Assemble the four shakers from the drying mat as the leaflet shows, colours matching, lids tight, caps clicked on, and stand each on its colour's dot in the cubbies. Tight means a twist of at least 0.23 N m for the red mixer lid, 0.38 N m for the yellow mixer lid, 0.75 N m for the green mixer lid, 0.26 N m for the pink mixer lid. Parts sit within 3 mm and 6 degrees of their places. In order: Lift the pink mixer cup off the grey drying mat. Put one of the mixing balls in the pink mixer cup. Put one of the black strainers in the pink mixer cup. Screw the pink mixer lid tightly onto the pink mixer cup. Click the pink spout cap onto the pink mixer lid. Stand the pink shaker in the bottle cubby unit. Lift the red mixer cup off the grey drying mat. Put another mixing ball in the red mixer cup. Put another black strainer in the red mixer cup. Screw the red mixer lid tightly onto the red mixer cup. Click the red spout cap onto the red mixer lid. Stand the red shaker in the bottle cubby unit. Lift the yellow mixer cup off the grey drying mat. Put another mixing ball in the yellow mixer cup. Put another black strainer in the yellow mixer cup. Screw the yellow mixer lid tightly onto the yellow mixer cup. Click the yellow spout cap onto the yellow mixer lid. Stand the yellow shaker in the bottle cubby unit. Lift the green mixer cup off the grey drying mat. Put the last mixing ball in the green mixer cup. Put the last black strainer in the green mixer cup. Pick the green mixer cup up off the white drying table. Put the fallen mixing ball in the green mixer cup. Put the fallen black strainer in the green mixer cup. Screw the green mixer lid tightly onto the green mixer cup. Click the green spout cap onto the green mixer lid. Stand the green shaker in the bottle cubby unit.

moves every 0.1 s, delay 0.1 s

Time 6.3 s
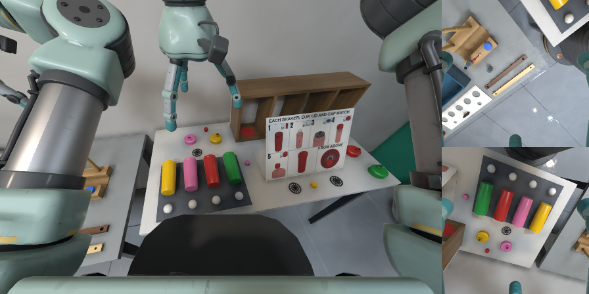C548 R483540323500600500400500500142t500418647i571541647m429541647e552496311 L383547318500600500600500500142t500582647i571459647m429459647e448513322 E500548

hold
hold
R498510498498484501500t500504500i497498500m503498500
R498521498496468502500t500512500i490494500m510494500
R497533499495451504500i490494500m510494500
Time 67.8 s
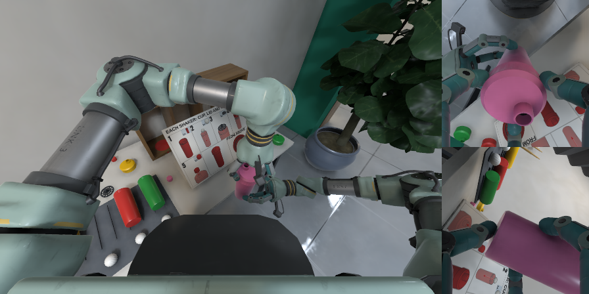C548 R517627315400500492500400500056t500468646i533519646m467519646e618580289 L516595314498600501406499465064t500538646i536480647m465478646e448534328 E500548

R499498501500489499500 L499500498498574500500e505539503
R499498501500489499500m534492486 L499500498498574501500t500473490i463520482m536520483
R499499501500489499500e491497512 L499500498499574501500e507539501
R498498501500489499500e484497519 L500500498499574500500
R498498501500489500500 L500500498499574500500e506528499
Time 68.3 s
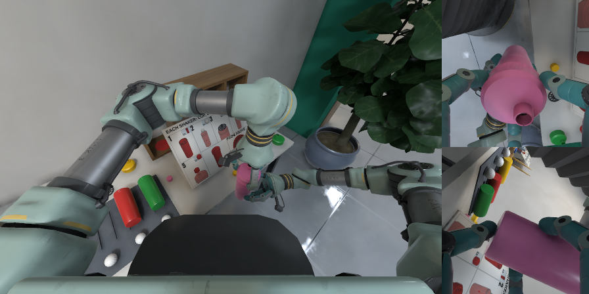C548 R517627315403500478500400500056t500468646i534518646m467519646e614579295 L516595314498600501419498559064t500538646i535479647m465479646e450547329 E500548

R498498501500488500500 L499500498498574500500e504514499
R498498501500489500500 L499500498499574501500e500503500
R498498501500489500500 L499500498499573501500e500502500
R498498501500489500500 L499500498499573501500e500504500
R498498501500489500500 L499500498498573501500e499507500
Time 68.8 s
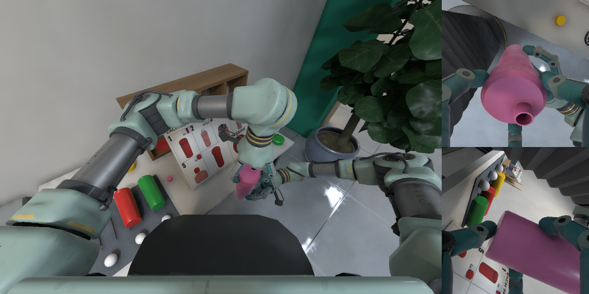C548 R517627315408501462500400499056t500468646i534518646m467520646e607578302 L516595314498600502516499599064t500539646i535479647m465479646e451553329 E500548

R498498501500489500500 L499500498498573501500e499506500
R498498500500489499500 L498500499498573500500e498504500
R498498501500489500500 L498500498498573500500e498503500
R498498500500489500500 L498500498499573500500e498503500
R498498500500489500500 L499499498499573501500e500502500
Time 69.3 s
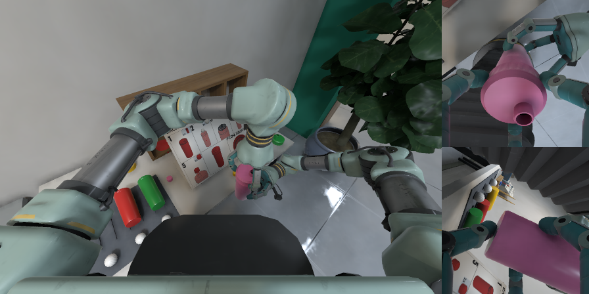C548 R516628316414501448499400499056t500468646i534518646m467519646e600578308 L516595314499600501591501541064t500539646i535479646m465479646e451554329 E500548

R498498500500489500500 L499500499499571501500e500502500
R498498500500490500500 L499500499499561501500
R499498500500492500500 L499500499499548500500e499506500
R499498499 L499499498499530500500i466522483m539517483
Rm533492487
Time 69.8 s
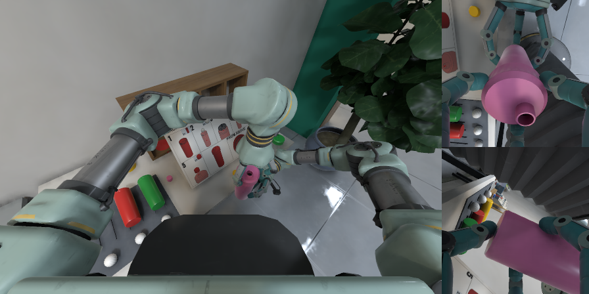C548 R516627316421502439499400499056t500468646i534519646m468519645e596578311 L516595314498600501595502468064t500538646i532477646m462482646e451554329 E500548

L499499498500507500500i469525484m541514483
hold
hold
L498499499m541514482
Lt500486496i483513494m522509494
Lt500501500i499500500m500501500
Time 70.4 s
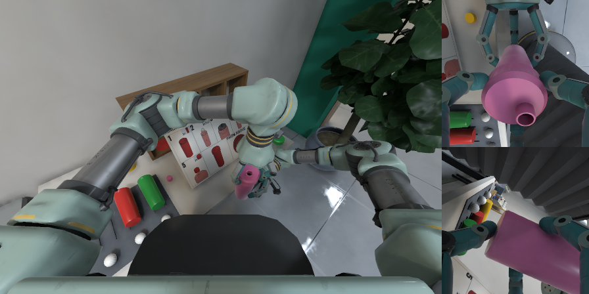C548 R516627316421502439499400499056t500468646i534519646m468519645e595577311 L516595314499600501592502461064t500538646i533477646m462481646e451554329 E500548

Lt500501500i501499500m499499500
Lt500502500i503499500m499498500
Lt500503500i503499500m498497500
Lt500508500i507498500m495495500
Lt500509500i507499500m496496500
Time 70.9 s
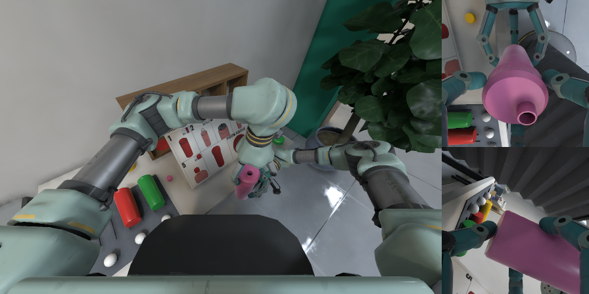C548 R516627316421502438499400499056t500468646i534519646m468519645e595578312 L516595314499600501592502460071t500543646i536475646m460480647e451554329 E500548

Lt500506500m498497500
Lt500502500m500498500
Ri464493486
L498489498498497499500i501501501
L495473495496492497500
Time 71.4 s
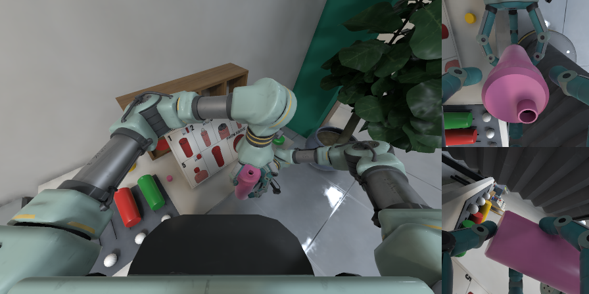C548 R516627316422501438499400499056t500468646i534519646m468519645e595578312 L516595314499600501592502460084t500550646i543474646m457476647e451554329 E500548

Rm533492488 L485464492491481493500
L470469487484468488500
L454483484477456486500
L443496483471449485500
L436504483468446489500e399543480
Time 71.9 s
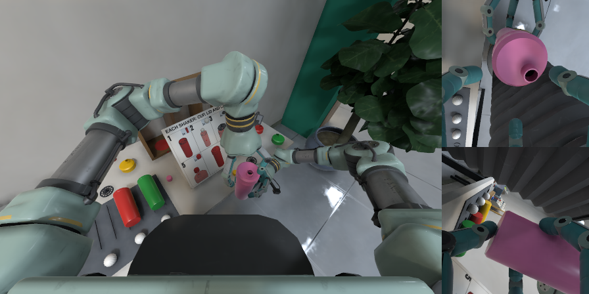C548 R516627316422501438499400499056t500469646i534519646m467520646e594578312 L505585309517597482599484503084t500550646i543475647m457475647e430552329 E500548

L432509485467445493500
L430512487467447498500
L428516492469450503500
L428520498473455507500
L429524506477459512500
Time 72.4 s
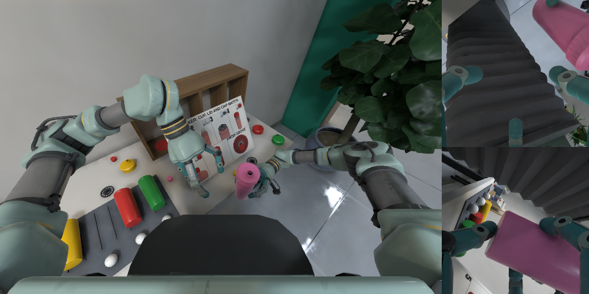C548 R517628316422501438499400499056t500469646i534519646m467520646e595578312 L479591305541584464570497572084t500550646i543475647m457475647e391566313 E500548

L433529514482463515500
L438533522487466518500
L444537528492469520500
L449539534496472521500
L454541538500473522500
